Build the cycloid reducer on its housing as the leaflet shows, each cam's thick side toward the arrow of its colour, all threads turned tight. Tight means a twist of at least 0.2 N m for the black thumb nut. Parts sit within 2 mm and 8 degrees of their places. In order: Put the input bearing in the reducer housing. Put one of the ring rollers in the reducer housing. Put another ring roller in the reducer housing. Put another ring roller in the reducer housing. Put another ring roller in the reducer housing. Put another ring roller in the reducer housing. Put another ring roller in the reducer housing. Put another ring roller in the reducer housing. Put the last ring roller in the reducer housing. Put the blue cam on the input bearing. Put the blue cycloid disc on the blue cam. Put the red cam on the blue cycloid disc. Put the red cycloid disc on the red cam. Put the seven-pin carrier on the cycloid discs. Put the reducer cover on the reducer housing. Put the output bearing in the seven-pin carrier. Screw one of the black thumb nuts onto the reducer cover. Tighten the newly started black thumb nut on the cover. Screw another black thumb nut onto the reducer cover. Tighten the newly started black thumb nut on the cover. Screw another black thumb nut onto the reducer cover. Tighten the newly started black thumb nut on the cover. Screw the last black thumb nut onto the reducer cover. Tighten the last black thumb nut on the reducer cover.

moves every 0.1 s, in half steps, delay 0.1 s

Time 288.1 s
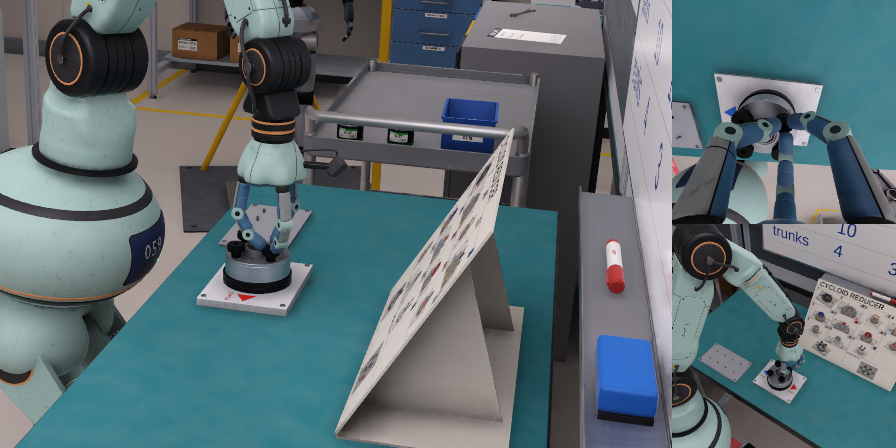C520 R483639619500600499441499419011t500488644i515504646m490509645e449506656

R502508501502514501500
R502508501500516500500
R502508501500516500500
R503508499502514501500
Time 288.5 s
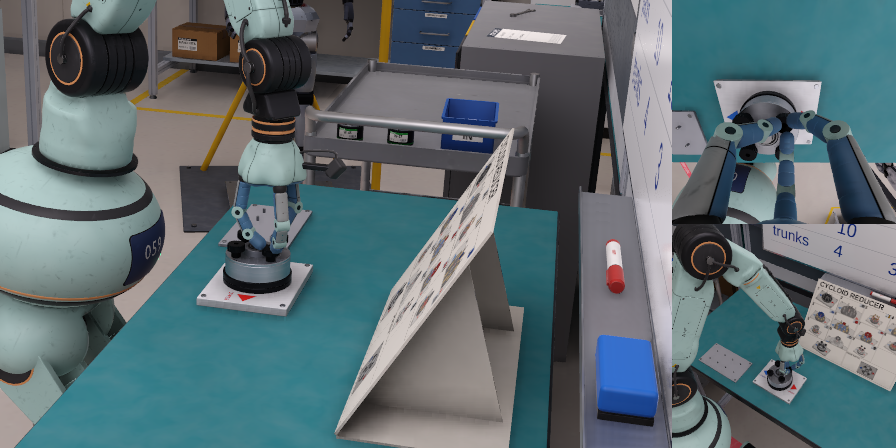C520 R483639619500600499433499425011t500488644i515503646m491510645e449506656

R503508499502514501500
R503508499502516501500
R503508499500526500500
R503508499500534500500
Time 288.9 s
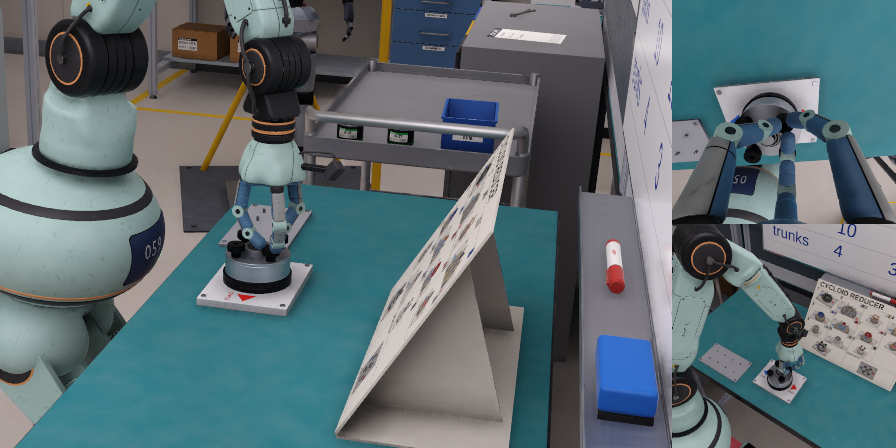C520 R483639620500600500426500433011t500488644i516502646m492511645e449507656

R503508499502530501500
R501500498500500500500
hold
hold
